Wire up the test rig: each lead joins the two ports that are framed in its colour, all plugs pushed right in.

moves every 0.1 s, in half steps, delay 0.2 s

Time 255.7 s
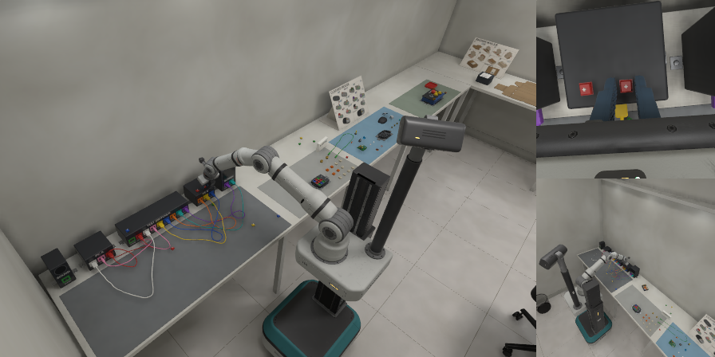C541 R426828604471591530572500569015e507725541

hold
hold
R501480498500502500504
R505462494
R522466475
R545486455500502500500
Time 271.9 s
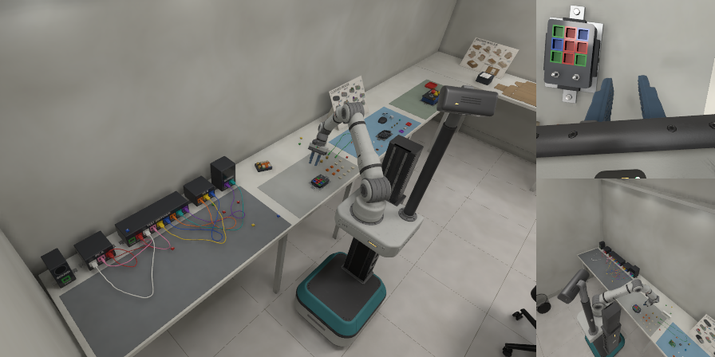C541 R589833672477591465416500554028e619713630

B450501502
B452501502
B453501502
B455501502
B457501502
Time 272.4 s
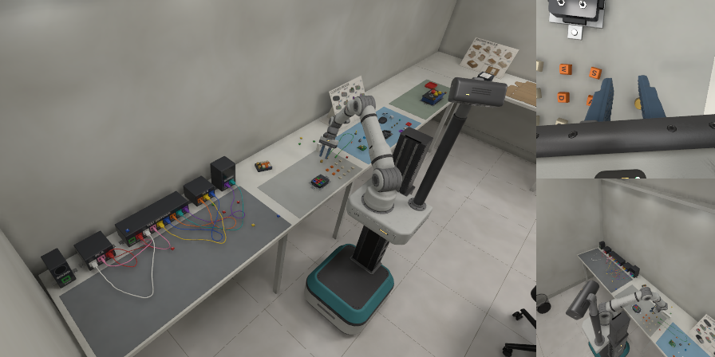C541 R606833689477591465416500554028e634713645

B459501502
B461501502
B464501502
B467501501
B470501502
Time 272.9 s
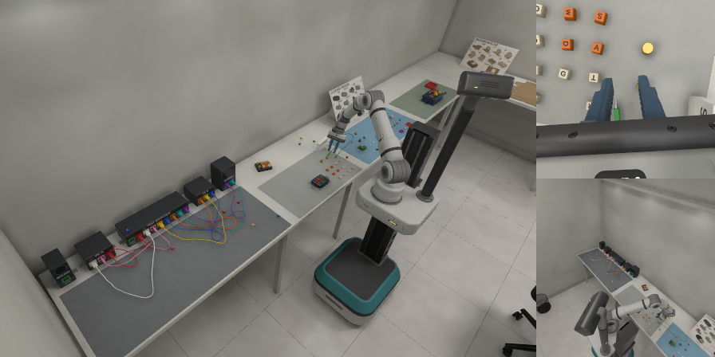C541 R623833705477591465416500554028e652713663

B474501502
B477501503
B480501503
B484501503
B487501503
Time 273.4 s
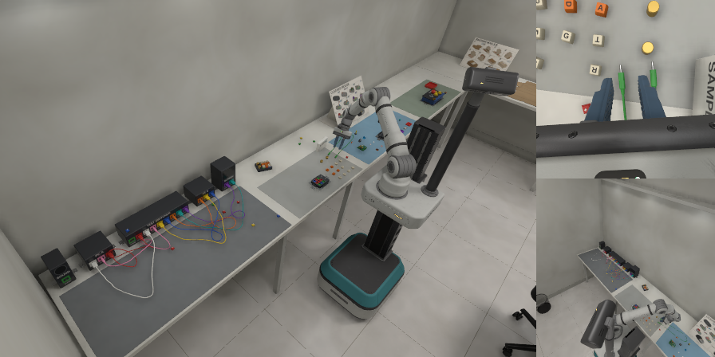C541 R632833715477591465416500555028e662713673

B491501503
B495501503
hold
hold
hold
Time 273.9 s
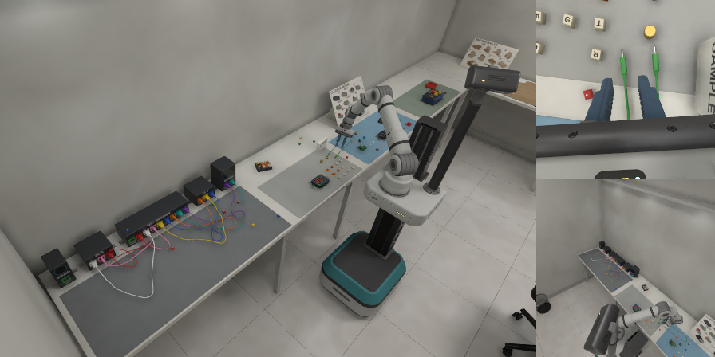C541 R635833718477591465416500555028e665713676

hold
R495516491 B500500500
R491534482500500500494
R488554474
R487562472500498500500
R489560477
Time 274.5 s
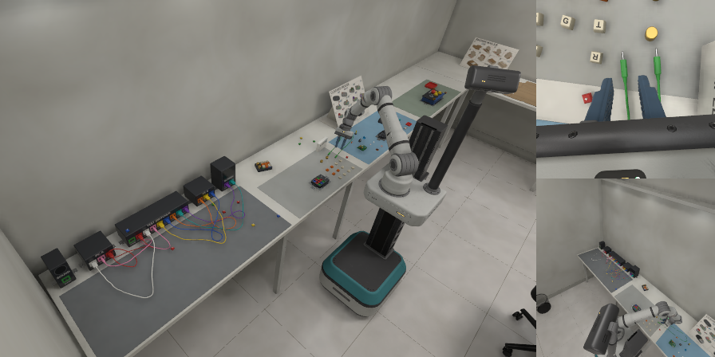C541 R634836716477591465416500555028e664715676

R493548486
R498532495
R501516498
R500506500
hold
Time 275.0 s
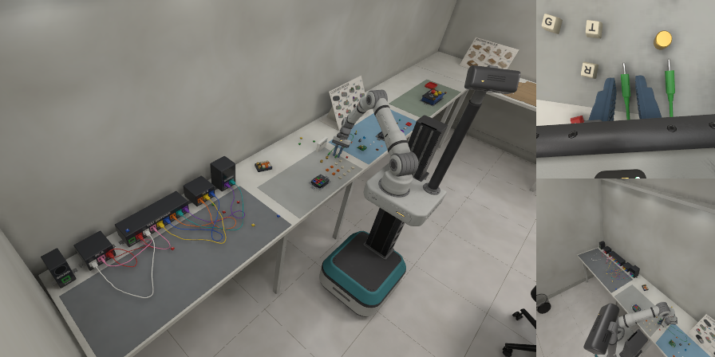C541 R632849712478591464416500554022e661722679

R500506500500500500478
hold
hold
hold
hold
hold
